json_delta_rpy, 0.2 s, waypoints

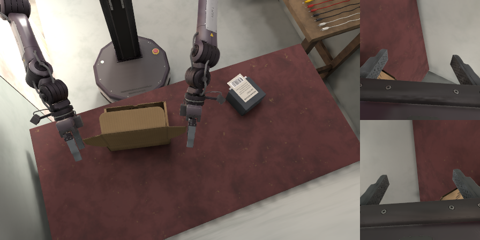R 753 -225 1035, 81 10 -57, -57 -7 -82, 110. L 798 146 1035, 77 -29 -58, 54 -20 82, 109. Base. Camera 1054 10 1975, -33 12 -94, 25 97 3

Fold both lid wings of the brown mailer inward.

{"right": {"position": {"x": -1.8, "y": 2.6, "z": 1.4}}, "left": {"position": {"x": -2.5, "y": -2.4, "z": 1.9}}, "base": {"forward": 0.1, "left": -0.1, "turn_left": 0.0}}
